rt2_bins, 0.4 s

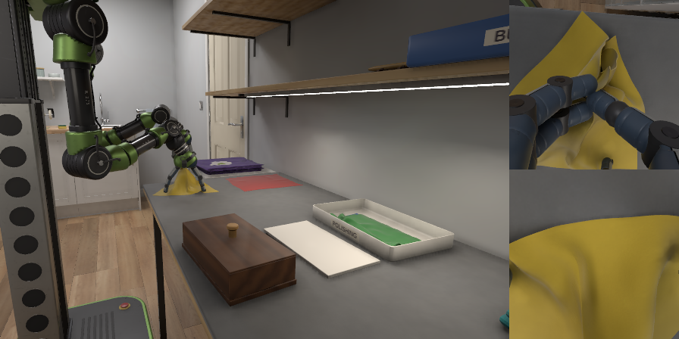R 403 -30 819, -5 1 -100, -98 21 5, 126, tips 0 -74 146, 12 74 146, -12 74 147. L 438 122 891, 7 0 -100, 100 -3 7, 0, tips 0 3 144, 12 -6 146, -12 -7 145. Base. Camera 118 -1254 1147, 43 88 -20, 90 -44 1

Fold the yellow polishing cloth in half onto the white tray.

0 137 128 128 128 128 128 0 128 128 128 128 128 128 128 128 128 128 128 128 128 128 128 255 128 128 128 128 128 128 128 128 128 128 128 128
